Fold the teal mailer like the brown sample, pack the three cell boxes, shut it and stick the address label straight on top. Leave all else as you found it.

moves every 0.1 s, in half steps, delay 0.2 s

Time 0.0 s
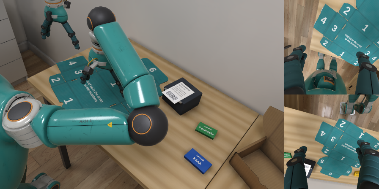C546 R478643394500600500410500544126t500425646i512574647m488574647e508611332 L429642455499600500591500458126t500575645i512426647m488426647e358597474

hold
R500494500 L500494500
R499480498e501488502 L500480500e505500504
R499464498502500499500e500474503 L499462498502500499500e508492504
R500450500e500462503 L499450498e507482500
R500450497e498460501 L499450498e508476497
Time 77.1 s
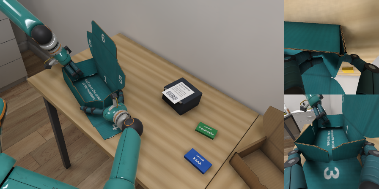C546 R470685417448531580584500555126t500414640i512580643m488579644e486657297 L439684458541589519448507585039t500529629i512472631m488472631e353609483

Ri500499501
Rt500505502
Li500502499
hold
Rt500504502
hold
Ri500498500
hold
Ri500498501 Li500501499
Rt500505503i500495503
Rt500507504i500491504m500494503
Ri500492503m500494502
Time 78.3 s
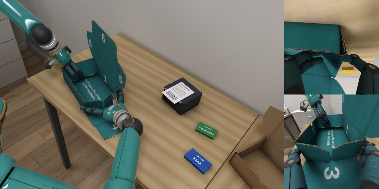C546 R470685417448531580584499555126t500415640i512581642m488580644e486657297 L439684458541589519448507585039t500529629i512472630m488472631e353609483

Rt500506503i500495502m500495502
Ri500497501
Rt500505503i500498501m500496502
hold
Li500501500
Rt500505502i500498501
hold
Ri500499501
Ri500498501
Rt500505503i500495502
hold
Ri500496502 Li500501501
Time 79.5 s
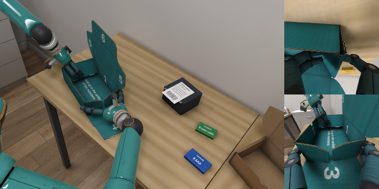C546 R470685417448531580584499555126t500415640i512580643m488580644e486657297 L439684458541589519448507585040t500529629i512472630m488472631e353609483

hold
Ri500498501
Rt500504502
Ri500498501
Li500501500
Ri500499500
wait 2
Ri500497502 Li500501499
Rt500506503i500495503
hold
Rt500505503i500496502
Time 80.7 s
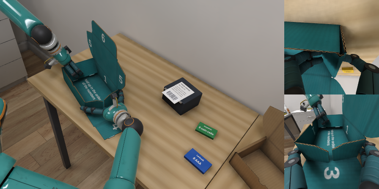C546 R470685417448531580584499555126t500415640i512581643m488580644e486657297 L439684458541589519448507585040t500529629i512472631m488472631e353609483

Ri500497501
Rt500504502i500498501
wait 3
Ri500498500
hold
hold
Rt500505503i500497502 Li500501500
Rt500507503i500493503m500495502 Lt500499500m500501500
Ri500492504m500494502 Lt500495500i500500501m500505500
Rt500506503i500494503m500495502 Li500500501
Ri500494503m500495502 L502502499t500496500i500500501m500505500
Rt500508504i500491504m500494503 L503502498i500500499
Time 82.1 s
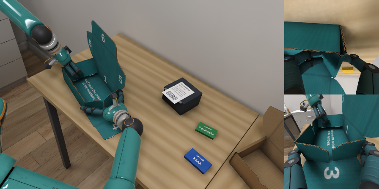C546 R470685417448531580584499555126t500415640i512580643m488579644e486657297 L439684458541589519448507585036t500526629i512472631m488475631e353609483

Lt500500499i500504499m500502499
Rt500507504i500492503m500495502 L502500496t500495497i500508497m500505497
Ri500494503 Lt500489495i500512496m500509496
Rt500506503i500496502 Lt500489495m500508496
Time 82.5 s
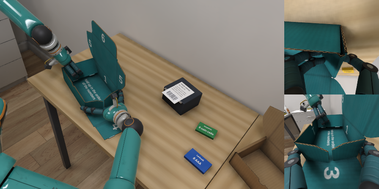C546 R470685417448531580584499555126t500415640i512579643m488579644e486657297 L439685458541589519447507585033t500525629i512471631m488478631e354609483

Rt500506503i500497501m500496502 Lt500488495i500509497m500507497
Ri500498501 Lt500490497i500505500m500506499
Ri500497501 Lt500493498i500502501m500504500
Ri500495502 Lt500496499i500499502m500502501
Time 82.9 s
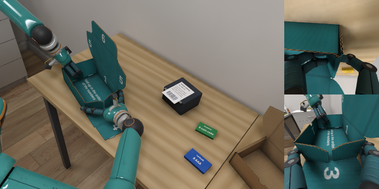C546 R471685416448531580584499555126t500414639i512580643m488579644e486657296 L439685458541589519447506585019t500520627i512481628m488485627e354609483

Lt500497500i500500501
Rt500507504 Lt500499500i500499501m500500501
Ri500494503
L503500498t500500499i500498501m500499501
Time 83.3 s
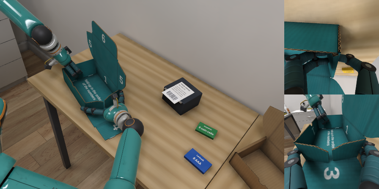C546 R471685416448531580584499555126t500414639i512580643m488580644e486657296 L439685458541589519447506585017t500519628i512482629m488486628e354609483

Rt500506503i500495502 Lt500499500
Ri500496502 Lt500499500m500499500
Rt500505503i500497502 Lt500499500i500499500m500499500
Lt500499500
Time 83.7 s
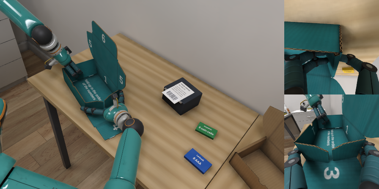C546 R471685416448531580584500555126t500414640i512580643m488580644e486657296 L439685458541589519448507585021t500521629i512481630m488485630e354609483

Rm500496502 Lt500499500m500499501
Ri500497501
Ri500498501 Lt500499500
Rt500505502 L500508500m500500499
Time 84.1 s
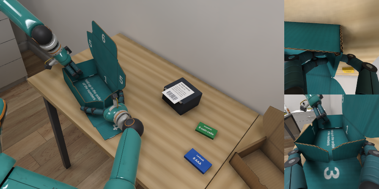C546 R471685416448531580584499555126t500414640i512581643m488580644e486657296 L439684458541589519448507585023t500522630i512479630m488484630e354609483

Ri500498501 L500512500499502498500t500499500
Rt500504502 L500516500498502497500t500499500
Ri500498501 L501516502496502498500t500499500
L501516502
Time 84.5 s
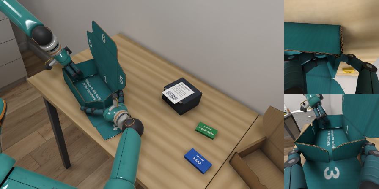C546 R471685416448531580584499555126t500415640i512582643m488580644e486657297 L439685458542589518448507585023t500522630i512479630m488484630e354609483

L501516502499502498500t500499500m500501500
L501518502498502497500
L498516501
L498510501m500502500
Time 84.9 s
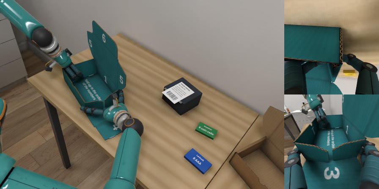C546 R471685416448531580584499555126t500414639i512582643m488580644e486657296 L440688458543589516449509586024t500522630i512479630m488483629e353611483

hold
hold
Li500505500m500499501
L500502503
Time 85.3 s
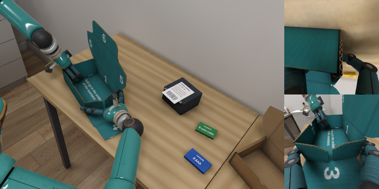C546 R471685416448531580584499555126t500414639i512582642m488580644e486657296 L439690458544588515450511586024t500522630i512479630m488484630e352612483

L500500503i500499500
L500498503t500493497i500502498m500504498
Lt500489494i500506496m500508496
L500496500501500502500t500486493i500511495m500510495
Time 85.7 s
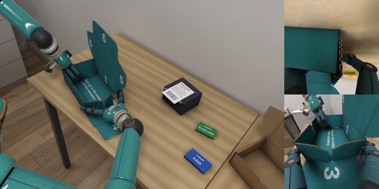C546 R471685416448531580584499555126t500414639i512582642m488580644e486657297 L439690458544588515450511586023t500522630i512481631m488483630e352612483

L500496500
Ri500498501 L503494498500500500500t500489495i500506498m500507497
Lt500490496i500504500m500506498
L504494495500500500500t500490496m500507499
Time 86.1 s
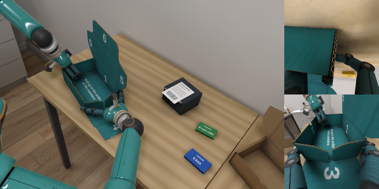C546 R471685416448531580584499555126t500414639i512582642m488580644e486657296 L439689459543589516449509586009t500515627i512488627m488490627e352612483

Lt500489495i500504500m500508498
Ri500497501 L502494496502500499500t500488494i500505499m500509496
L502494496503500500500t500487493i500506498m500510495
hold
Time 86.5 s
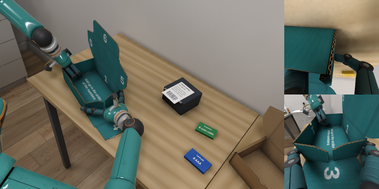C546 R471685416448531580584499555126t500414639i512582642m488580644e486657296 L439689459543589517449509586005t500513628i512491628m488491629e352611483

Rt500506503i500495502 L505496496500498500500
Rt500507504i500493503m500495502 L503494498500498500500
Ri500493504
Rt500508504i500491504m500494502 L502494496500500500500
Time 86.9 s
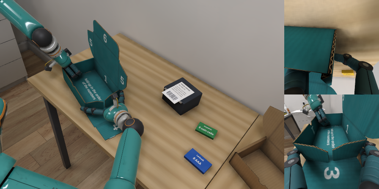C546 R471685416448531580584499555126t500414639i512581642m488580644e486657296 L438688459542589518448507585005t500513629i512491628m488491630e352611483

hold
Ri500493503m500495502
Rt500508504i500492503m500495502
Rt500510505i500489505m500494503
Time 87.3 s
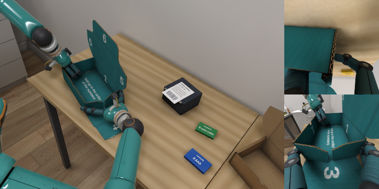C546 R471684416448531580584499555126t500414639i512580643m488579644e486657296 L438688459541589519448506585004t500513629i512491629m488491630e353611483

Rt500507504i500491504m500495502
Rt500502501i500497501m500498500 L505500496
Rt500499499i500501499m500501499 L503504498
Rt500498498i500503498m500503498 L503506498
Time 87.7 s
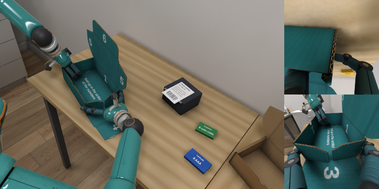C546 R471684416448531580584499555126t500414639i512579643m488579644e486657297 L438688459541589519448506585004t500513629i512491629m488491630e353611483

Rt500497498i500503498m500504498 L503506498
Rt500497498i500504498m500504498 L500508497
R500500497t500490492i500512492m500515490 L499508498
R512498473t500485486i500521485m500520486
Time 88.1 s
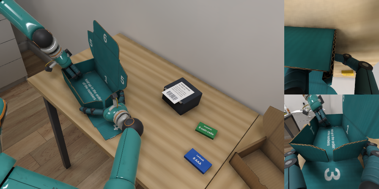C546 R470685416448531580584500555126t500410636i512584640m488583642e486657297 L439689459542589519448506585004t500513629i512491629m488491630e353612483

R524490449t500489489i500517488m500516489 L500502500500498500500
R523474442505496496500t500496495i500508494m500508494 L500500500
R511456449508494491500t500499499
R500438457513492485500t500499499
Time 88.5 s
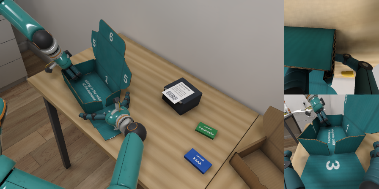C546 R474683410448531580584499555126t500399626i512602629m488602629e485656292 L439690459541589519447506585004t500512629i512491629m488491630e353613483

R493430465517492482500i500501499e501470459 Li500505499m500511494
R494452479513494487500i500501499e502480476
Re501494492
hold
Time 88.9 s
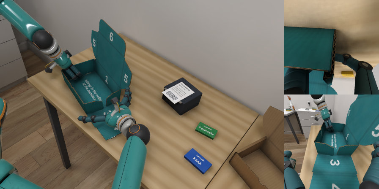C546 R474670401447529580580484558126t500398626i512601629m488603628e485650282 L439690459541589519447506585004t500512629i512491629m488491630e353613483

hold
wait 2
R499498498
R498498497
hold
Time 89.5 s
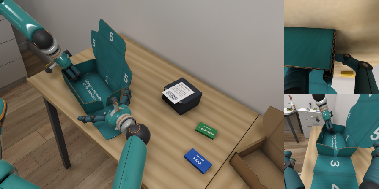C546 R474669401447528580579483559126t500398626i512601629m488603628e486650281 L439690459541589519447506585004t500512629i512491629m488491630e353613483

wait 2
Rt500501501i500500501m500498501
Rt500507507i500493506m500492507
Rt500516514i500482513m500482513
Rt500522517i500476515m500477515
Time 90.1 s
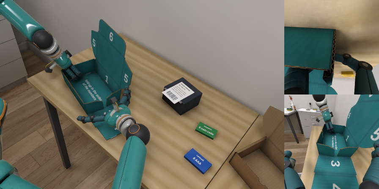C546 R474669400447528580579483558126t500398626i512602629m488602629e486649281 L439690459541589519447506585004t500512629i512491629m488491630e353613483

Rt500520513i500479512m500479512
hold
hold
Ri500498501
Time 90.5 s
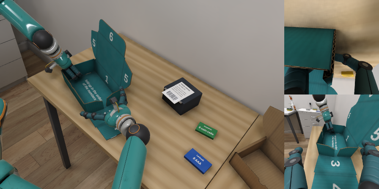C546 R474669400447528580579483559126t500419643i512580644m488580644e486649281 L439690459541589519447506585004t500512629i512491629m488491630e353613483

hold
R489492516507498490500t500508500i500491500m500491500
R473480544518496471500t500512500i500488500m500488500
R459472565527494456500t500511500i500490500m500489500
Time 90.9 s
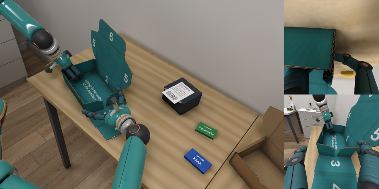C546 R474669400447528580579483559126t500425645i512574647m488574647e486649281 L439690459541589519447506585004t500512629i512491629m488491630e353613483

R455468570531494451500t500509499i500490499m500490499
R455470570532494453500t500507500i500490500m500489500e510504553
R458472570532492453500t500506500i500490500m500489500
R463476574531492451500t500506500i500489500m500488500
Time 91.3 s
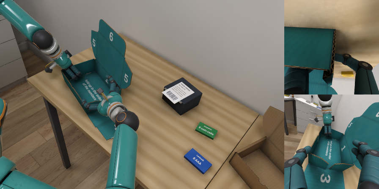C546 R466664412451527583568453556104t500438646i512560647m488560647e487651289 L439690459541589519447506585004t500512629i512491629m488491630e353613483

R469482577531494451500t500507500i500490500m500496500
R474486581531494451500t500507500i500496500m500495500
R478488583531494451500t500508500i500497500
R482490585531494451500t500499500i500497500m500496500
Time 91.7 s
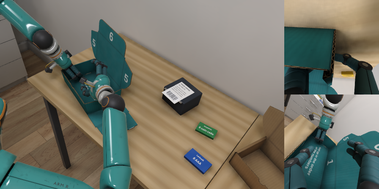C546 R458658428455523586542420543084t500446646i512547647m488547647e488653302 L439690459541589519447506585004t500512629i512491629m488491630e353612483

R480492586531494451500t500507500i500490499m500490499e488510580
R479494584529494455500t500503500i500499500m500499500e483508579
R477498581525494460500t500505500i500497500m500497500e479508577
R473500576518498474500t500511499i500494499m500493499
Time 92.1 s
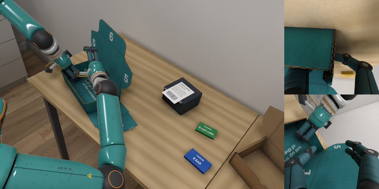C546 R453656446458518589508403523073t500452646i512542647m488542647e486656320 L439690459541589519447506585004t500512629i512491629m488491630e353613483

R467510571507500487500t500500499i500503500m500503500
R468512563504500495500t500497500
R470518553
R480522536
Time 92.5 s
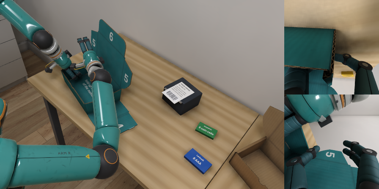C546 R446656463459514590487401509060t500460645i512538646m488538646e481658336 L438690459541589519447506585004t500512629i512491629m488491630e353613483

R491524517
R499528506
R501528502
R502526499
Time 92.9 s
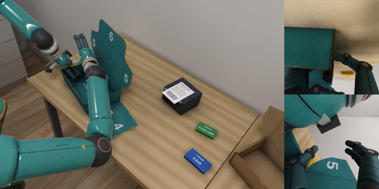C546 R441660471459514590486401509071t500455646i512543647m488543647e475660344 L438690459541589519447506585004t500512629i512491629m488491630e353613483

R502524499t500494500
Rt500490500
R500518500t500487500
Rt500485499
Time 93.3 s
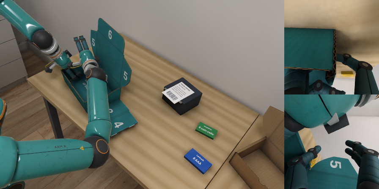C546 R441662471459513590487401508062t500464645i512543647m488544647e474661344 L438690459541589519447506585004t500512629i512491629m488492630e353613483

Rt500483499
Rt500481499 Lt500490493i500503499m500509494
Rt500481499 Lt500491494i500502500m500508495
Rt500480499 Lt500492495i500501500m500507496
